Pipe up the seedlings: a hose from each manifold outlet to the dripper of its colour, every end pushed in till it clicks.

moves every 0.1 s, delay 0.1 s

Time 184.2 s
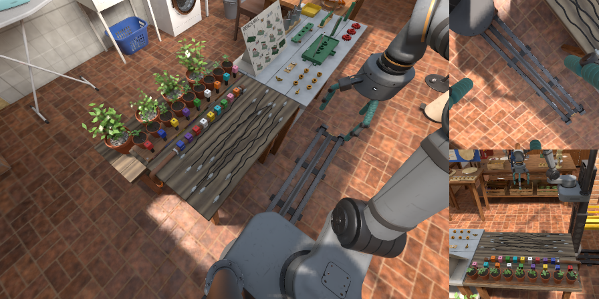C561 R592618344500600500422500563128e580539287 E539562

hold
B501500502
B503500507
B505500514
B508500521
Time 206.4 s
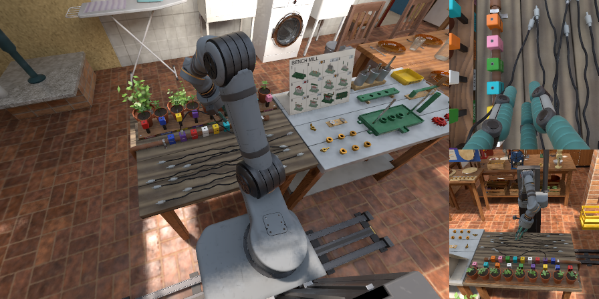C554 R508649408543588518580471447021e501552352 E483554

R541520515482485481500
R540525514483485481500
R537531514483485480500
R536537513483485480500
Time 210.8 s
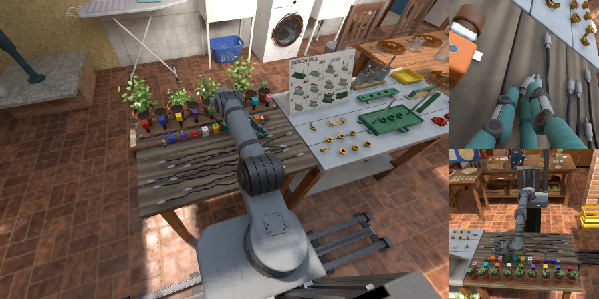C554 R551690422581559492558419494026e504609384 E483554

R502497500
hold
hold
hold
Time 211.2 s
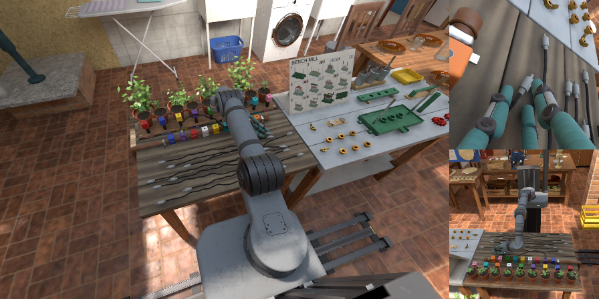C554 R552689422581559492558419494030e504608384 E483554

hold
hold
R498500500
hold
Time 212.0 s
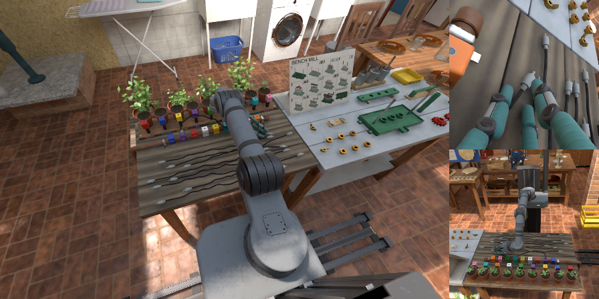C554 R552689422581558492558419494029e504609384 E483554

R510500501
R508500501
R506501500
R505503499500500500492
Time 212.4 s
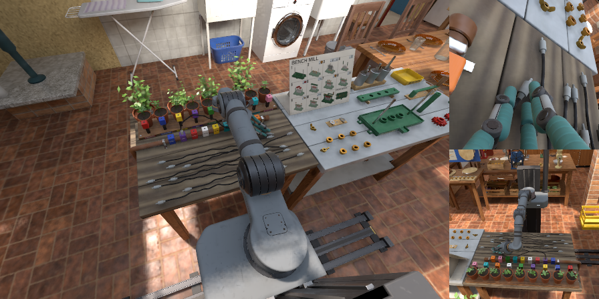C554 R555689422581557491557418493021e506610385 E483554

R504504499
R504504500
R505502500
R507501500500500500487
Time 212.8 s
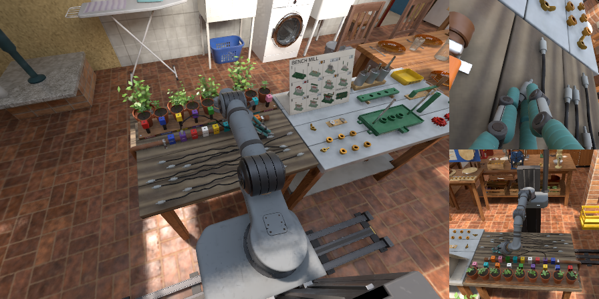C554 R557690422582557491557418493013e507610385 E483554

R506502500
R504502500
hold
hold
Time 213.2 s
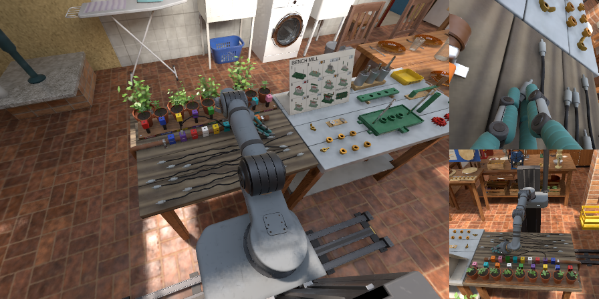C554 R558690422582557491557418493011e508610385 E483554

hold
hold
hold
hold
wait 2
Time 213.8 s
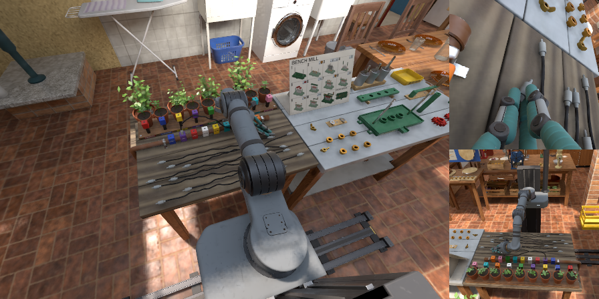C554 R558690422582557491557418493010e508610385 E483554

hold
R499487498501501502500
R495472497504503504500
R485460494510506508500
R475457488515509512500
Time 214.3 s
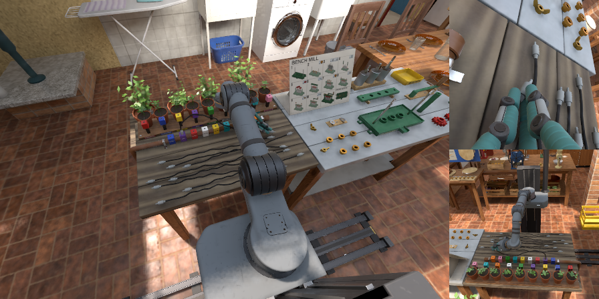C554 R555680421578563492561422485010e508595384 E483554

R466460484518511515500
R462466482519512516500
R459473482520513516500
R458478483520513516500
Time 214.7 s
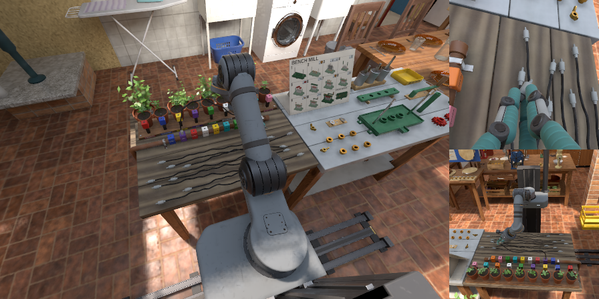C554 R540665414561580502571447454010e508567371 E483554

R458482484519512516500
R458484484519512516500
R458487484520512516500
R458488485520512516500
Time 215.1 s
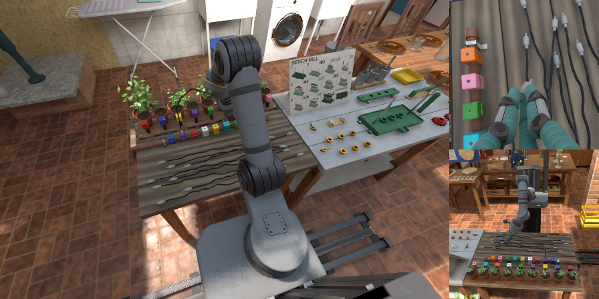C554 R522658407543588520570482431010e507551354 E483554

R457490486519512517500
R457492487519512517500
R456493488517514517500
R454494490514516517500
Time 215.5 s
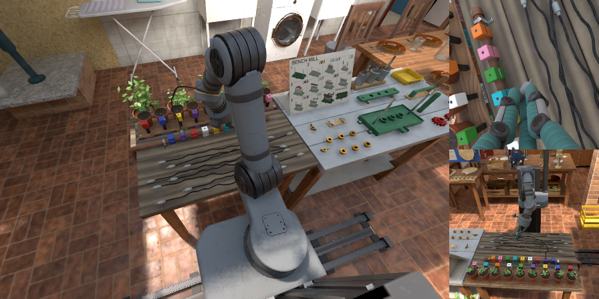C554 R503654401526588539556520419010e505544340 E483554

R452496494512518518500
R451498498512519519500
R450501505512518519500
R450504515512518519500
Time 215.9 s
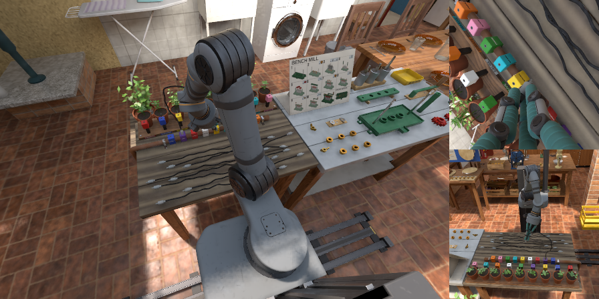C554 R482653400514585550524546415010e497544336 E483554

R456506531511518519500
R464507545511516517500
R474506554508511512500
R480504557504505506500
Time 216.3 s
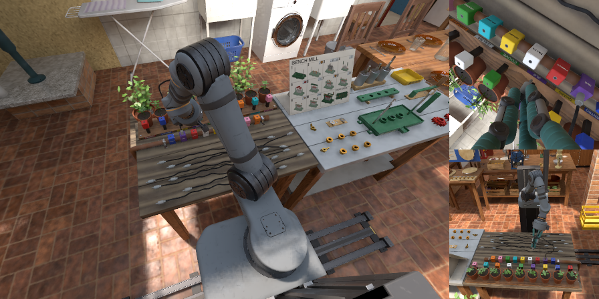C554 R466656417508580559493560420010e487553345 E483554

R485503553
R487502545
R490501536
R493500527
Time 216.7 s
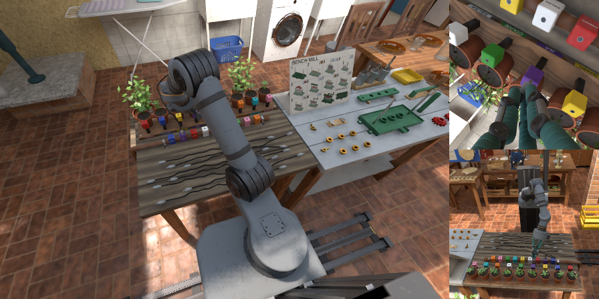C554 R460658434508580559491560420010e483560354 E483554

R498499516
hold
R501499501
hold
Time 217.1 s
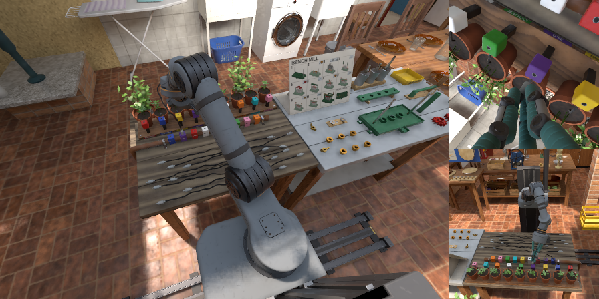C554 R459658440507580560491561421010e482564357 E483554

hold
hold
R501500500
R502500500
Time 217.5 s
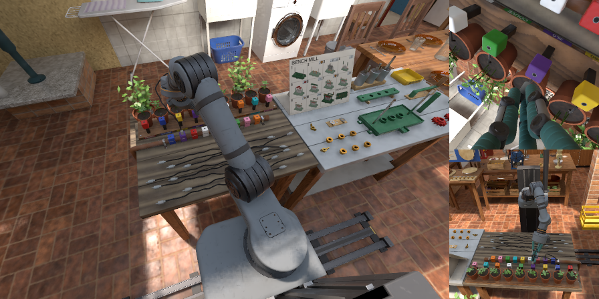C554 R459658440508580560491561421010e482564357 E483554

hold
hold
hold
hold
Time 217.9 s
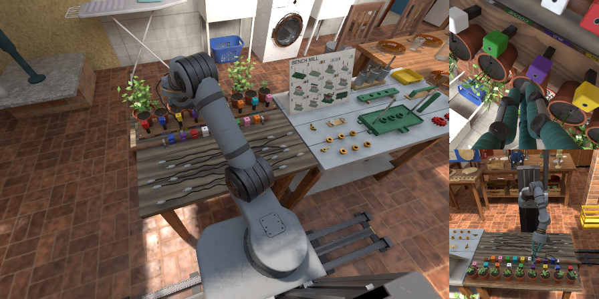C554 R460658440508580560491561421010e482564357 E483554

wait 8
R500504499500500501500
R499508498500500502500
R499508500
R499507502
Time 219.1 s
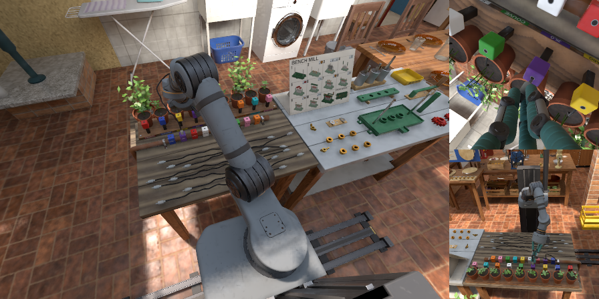C554 R459660440506580560490560421010e482565358 E483554

R499506502
R500505500
R500504499
hold
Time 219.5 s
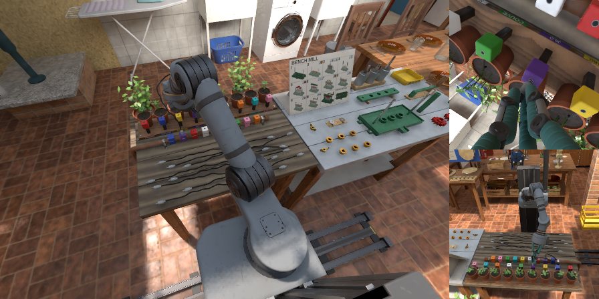C554 R459661440506579561490561421010e482566359 E483554

hold
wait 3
R500508499
R500513499
R500516498
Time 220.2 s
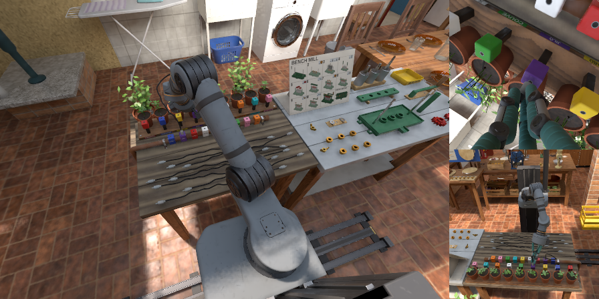C554 R459662441506579561490561422010e481567360 E483554

R500519498
R501523498
R501523498
R501525497
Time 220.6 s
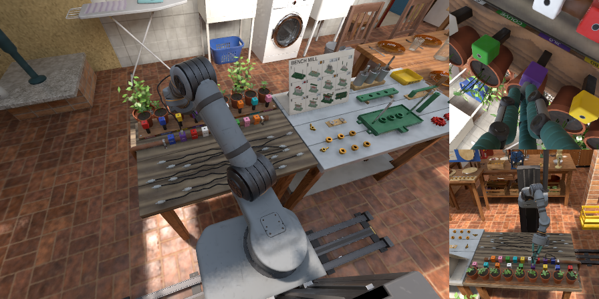C553 R459664441506577564489564424010e480568361 E483554

R501523497
R501514498
R500504499
R500502499
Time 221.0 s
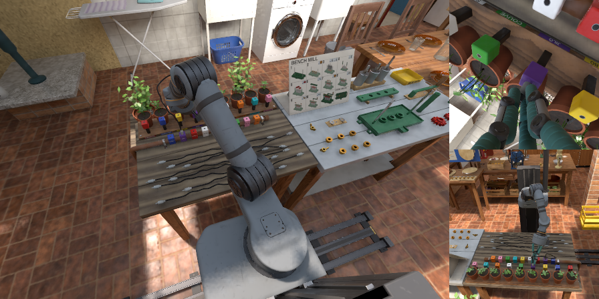C554 R459664440506579561490562422010e482567359 E483554

R500502499
hold
hold
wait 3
R500500500500500500517
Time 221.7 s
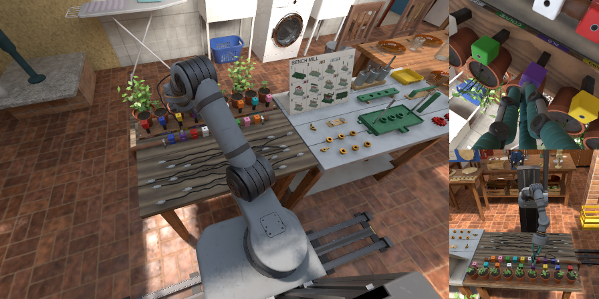C554 R459664440506579561490561421010e482567359 E483554

R500498500
R499497500
R499496497
R499489491
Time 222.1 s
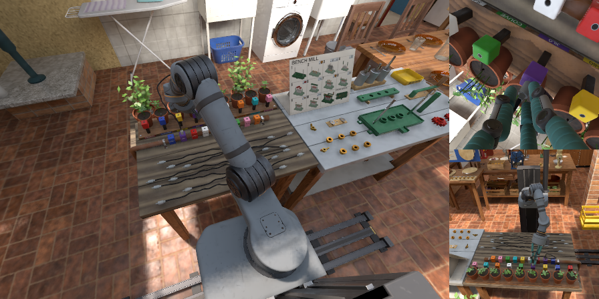C554 R459663440506579561490561421027e482566359 E483554

R498479484
R497467475
R497459468
R498454463
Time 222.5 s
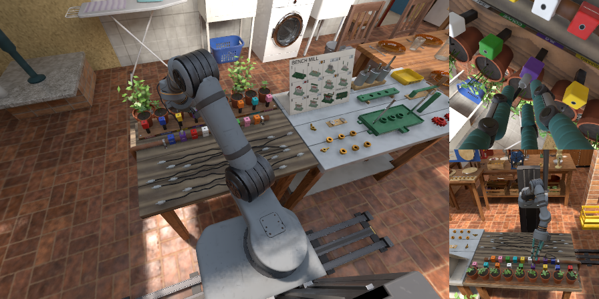C554 R458652432506579561490561421027e485555349 E483554

R500454459
R510464454
R523477451499499498494
R539491459496493491500
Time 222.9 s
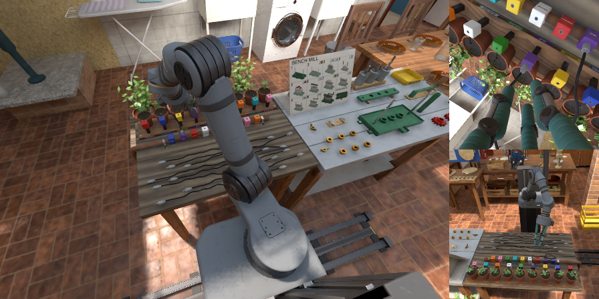C554 R461635413505579561490561422027e494543331 E483554

R551500470492486483500
R556507481490482479500
R554509487490482478500
R550509491491482478500
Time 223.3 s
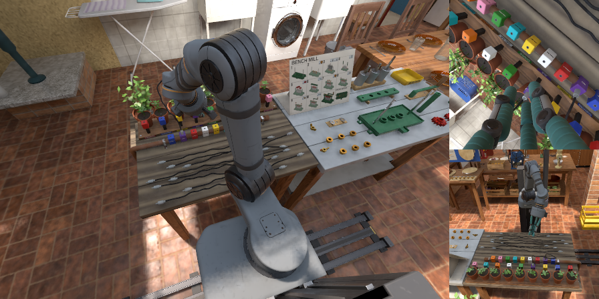C554 R479634402511582556517554417021e504539326 E483554

R547508493491481478500
R546509495491482478500
R545509496491482479500
R543510497488483480500
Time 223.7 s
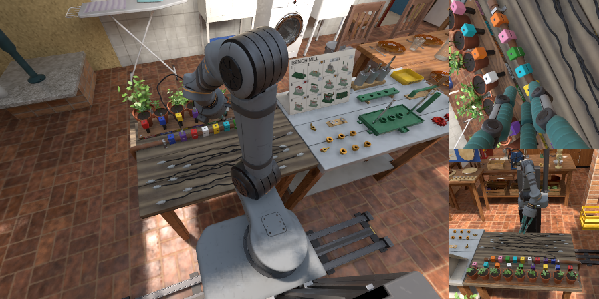C554 R502638398524584549557528423021e512539326 E483554

R542510497485485480500
R541512498483487481500
R540513498482487481500
R540514499482487481500
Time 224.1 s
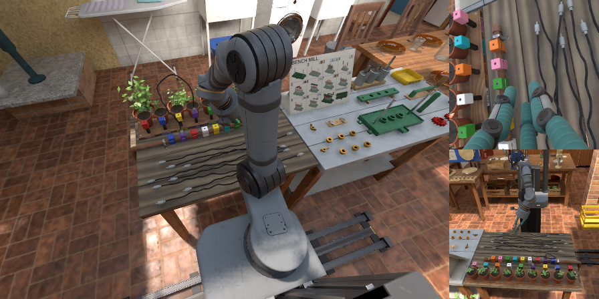C554 R520643397538585537577493436021e513541334 E483554

R540515499482487481500
R539518499481487481500
R538521499481487481500
R537524500482486481500
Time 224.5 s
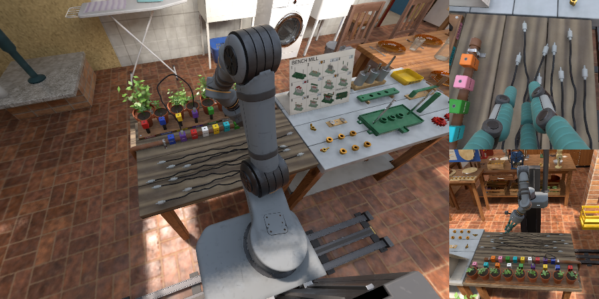C554 R537650397556580522580455459021e511547348 E483554

R536527501482486482500
R536533501482487482500
R534539501483487482500
R527543501485488484500
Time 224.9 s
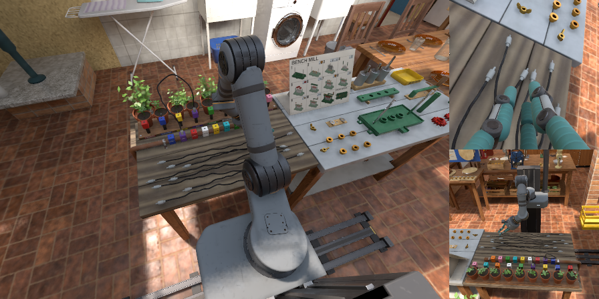C554 R553663397573567514568428491021e508563367 E483554

R520543501488490488500
R513538501494494493500
R507530501
R503517500
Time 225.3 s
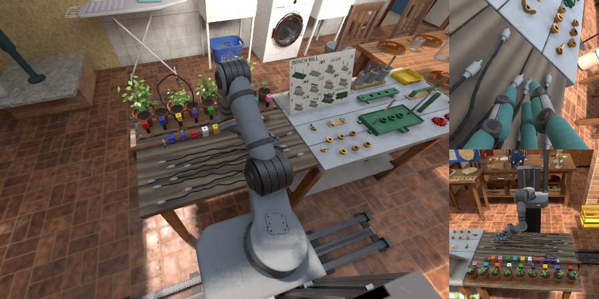C554 R561680397581557513556418509021e506582377 E483554

R500506500
hold
hold
hold
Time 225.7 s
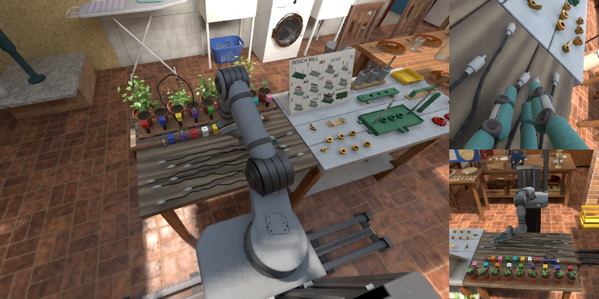C554 R562683397581557514557418509021e506583378 E483554

hold
R509500503499503502500
R517501506499505503500
R520506506499506503500
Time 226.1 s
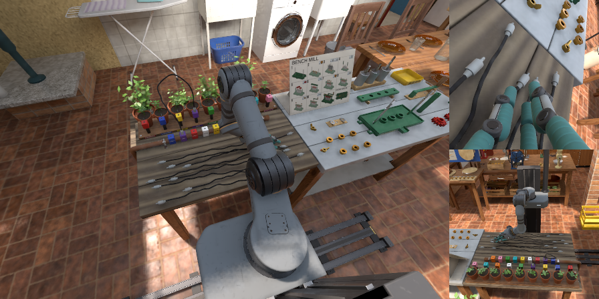C554 R565683398580559511558419508021e508582379 E483554

R516511505500504502500
R510513503
R504512501
R503508500500500500500
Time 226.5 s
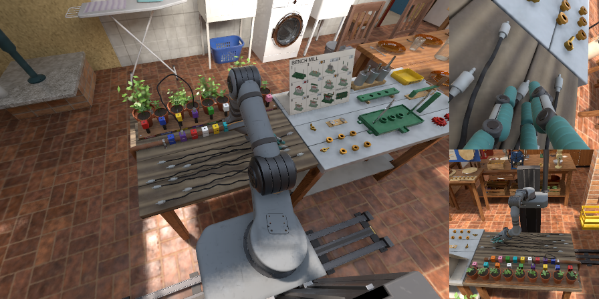C554 R570688400579560507560420505021e515586382 E483554

R503505500500500500492
R504504500
R503504500500500500479
R503503500
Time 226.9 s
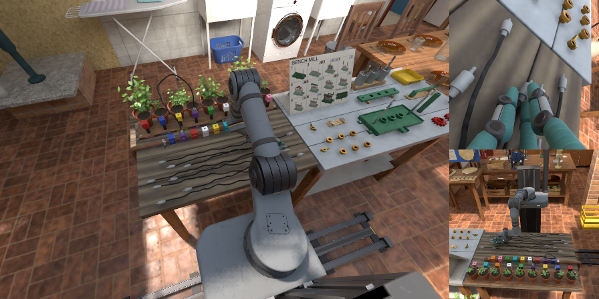C554 R571690400579560507560420505012e516588383 E483554

R503503500
hold
hold
hold
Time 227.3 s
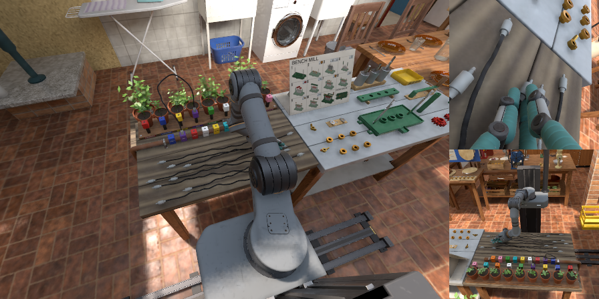C554 R572690400579560507560420505011e516588383 E483554

hold
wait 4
R502500500
R501488500502502503500
R498473500506504506500
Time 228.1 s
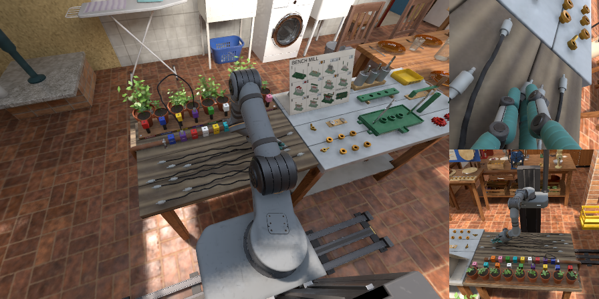C554 R572690400579561507560420505011e517586382 E483554

R491462501511508511500
R485460502516512514500
R480464503518513516500
R477468504518513517500
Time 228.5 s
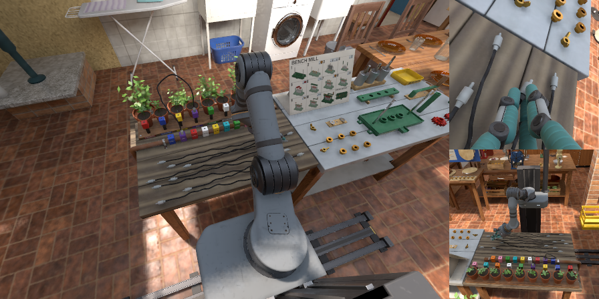C554 R568676401570570510571431486010e520569374 E483554

R474473504518514518500
R473477505518514518500
R472480506518513517500
R470483506518513517500
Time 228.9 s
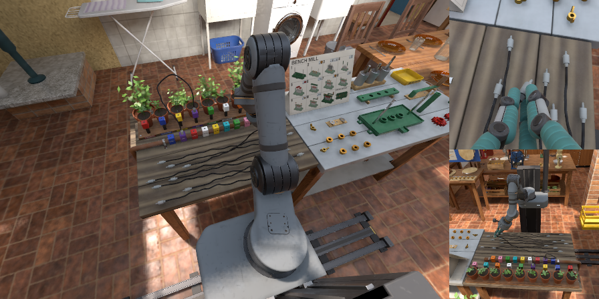C554 R556663402551583521580463452010e525550355 E483554

R469485506519514518500
R469487506519513518500
R469489506518513518500
R467490507517514518500
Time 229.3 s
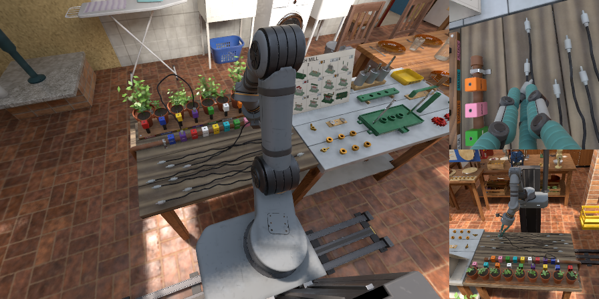C554 R543656405535586537573500432010e526544344 E483554

R467492508514516518500
R466494509511518519500
R465496512509519520500
R466498514508519520500
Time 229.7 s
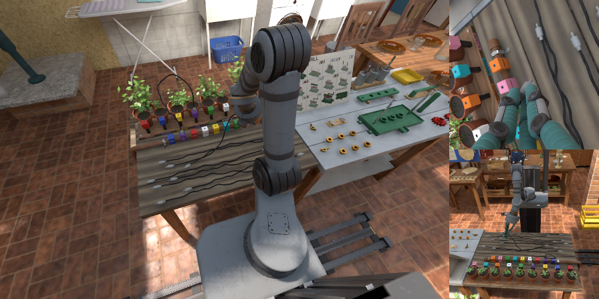C554 R530653408523585547554529421010e525543341 E483554

R467502520508518520500
R469504526509518520500
R474505534509519520500
R477505542509518519500
